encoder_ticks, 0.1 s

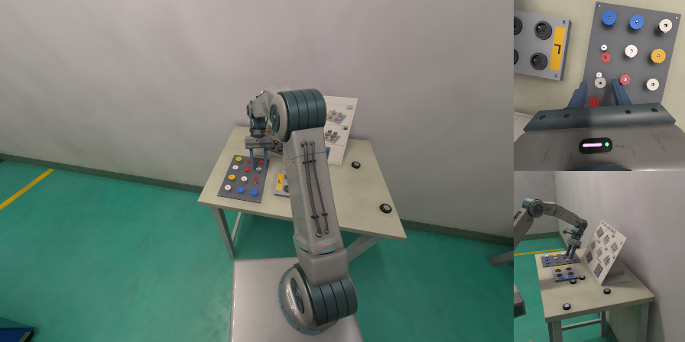R joints -11 39 1 83 4 84 10, 535 117 42, -44 -2 -90, -2 100 -1, 45. Torso joints 422. Base. Camera 3 147 582, 67 -3 -74, -4 -100 0
1924,2490,2065,2990,2089,3005,2159,45,422,0,0,2048

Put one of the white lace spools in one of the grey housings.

1922,2497,2065,2990,2088,3002,2159,45,422,0,0,2048
